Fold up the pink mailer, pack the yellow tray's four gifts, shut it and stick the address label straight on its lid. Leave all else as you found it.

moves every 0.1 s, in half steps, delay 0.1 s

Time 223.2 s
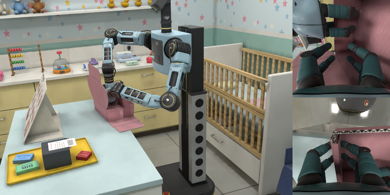C519 R440659699501600500541500409009t519480631i519505629m481506630r481485629e443564764 L434642677450548572526588460024t518518629i519478629m481483629r481515628e530628603

L544446446441508467500t500506502i500496502m500492502r500510503
L543452444437508465500
L547464433436508463500
L554480423436508463500
L559490413435510462500
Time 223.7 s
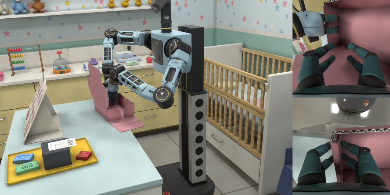C519 R440659699501600500541500409009t519480631i519505629m481506630r481485629e443564764 L442634666465578552538562432032t518524631i519475631m481476631r481524631e520619596

L563498408437510461500
L563500405435510459500
L563508411439510461500e467448477
L550536428451508467500e484458477
L538570448466506476500e504480482
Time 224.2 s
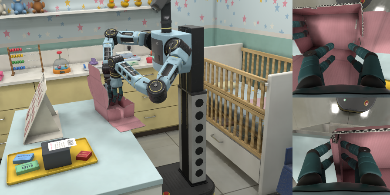C519 R440659699501600500541500409009t519480631i519505629m481506630r481485629e444564764 L456635646492599511542514410032t518524631i519475631m481476631r481524631e512607590

L524590469
L513594485
L506582495496500498500
L504568499
L503544500
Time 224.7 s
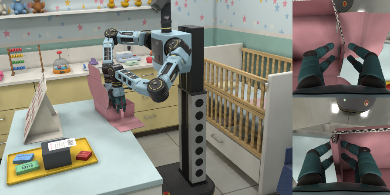C519 R440659699501600500541500409009t519480631i519505629m481506630r481485629e443563764 L459650640501600500541500409032t518524631i519475631m481476631r481524631e515608589

L503522500
hold
hold
hold
L504504502502498499500t500495500i500505500m500504500r500495500
L507510502504496495500
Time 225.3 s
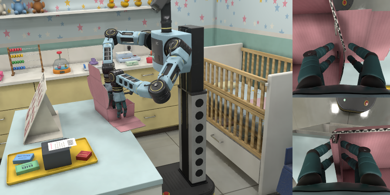C519 R440659699501600500541500409009t519480631i519505629m481506630r481485629e443563764 L459656640500600500542500409031t518523631i519476631m481477631r481523631e516610589

L510518503504494492500t500495500i500505500m500504500r500495500
L512522503504492489500t500495500i500505500m500504500r500495500
L512520503504492489500t500495500i500505500m500504500r500495500
L511518501504494492500t500495500i500505500m500504500r500495500
L508510501504496495500t500495500i500505500m500504500r500495500
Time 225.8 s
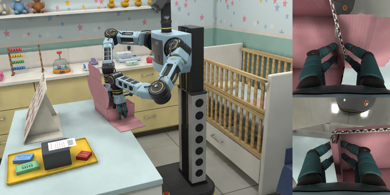C519 R440659699501600500541500409009t519480631i519505629m481506630r481485629e443563764 L461660641507600503546499411014t518514631i519484631m481483631r481516631e516611590

Lt500495500i500505500m500504500r500495500
L503502500t500495500i500505500m500504500r500495500
Lt500495500i500505500m500504501r500495500
Lt500495500i500505500m500504501r500495500
Lt500496500i500505500m500504500r500495500
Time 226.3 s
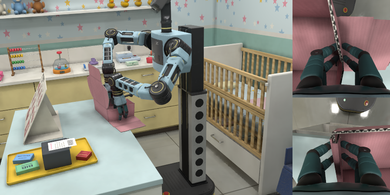C519 R440659699501600500541500409009t519480631i519505629m481506630r481485629e443563764 L462660641508600504547500412001t518507631i519490631m481488631r481509631e517611590

R501500502500502500500 L495500504498502501500t500501500i500500499m500505500r500495500
R501500502500504500500 L489500506498504504500m500503500r500499500
R501500502500508500500 L485500509496506505500t500487494i500518491m500517492r500483491
R500500500500510500500 L482500509498506507500t500476486i500533479m500531479r500469478
R502500499498510501500 L480500510496508508500t500470480i500541468m500540467r500460465
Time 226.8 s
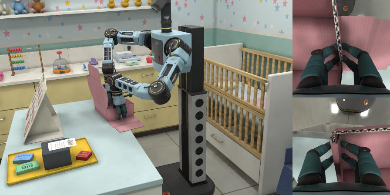C519 R440659699501600500538500408008t519480631i519505629m481506630r481485629e444564764 L460661642506600503544500410000t518506631i519492630m481492631r481506631e515611591

R502500499498510501500 L479502512496508508500m500538468
L477502513496508508500i500540468
R503500500500504500500 L479504512496508508500
L483510511
L487516510
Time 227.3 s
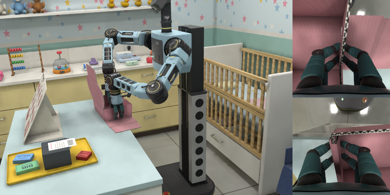C519 R440659699500600499534499406008t519480631i519504629m481506630r481485629e444564765 L456661644502600500540499408000t518505630i519493630m481493630r481505631e513611593

R502500499 L493520508500502503500
L496520505
L496520505
hold
hold
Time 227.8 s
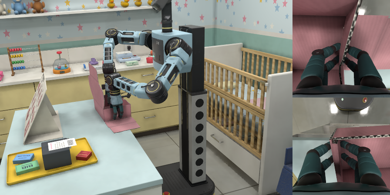C519 R441659699500600500533500406008t519480631i519504629m481506630r481485629e443564764 L455662644500600499539499408000t518505630i519493630m481493630r481505630e512612595

hold
Rt500517497i500490493m500489493r500513496
Rt500520496i500489493
Rt500520495i500490494m500490494
Rt500522493m500489494
hold
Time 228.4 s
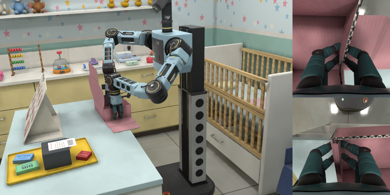C519 R441658700500600500534500406004t519485633i519505628m481506629r481486630e444564765 L455662644501600499539499408000t518505630i519493630m481493630r481506630e511612595

Ri500488493
Rm500487493r500512496
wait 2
R502504496505502504500
R504506495513502507500e494506476
R504506495520502510500
R502508493524502512500e492514453
